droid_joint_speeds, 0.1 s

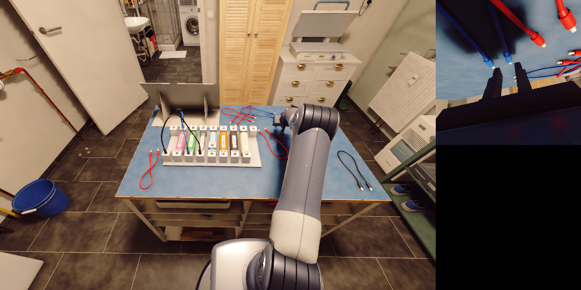R joints 17 65 51 13 29 -21, 773 -191 47, 59 -6 -81, 10 100 -1, 25. Torso joints 517. Base. Camera 22 154 692, 67 1 -74, 2 -100 0

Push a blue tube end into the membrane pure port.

[0.00, 0.01, 0.01, 0.01, -0.02, -0.01, 0.77, 0.000, 0.000, 0.000, 0.00]
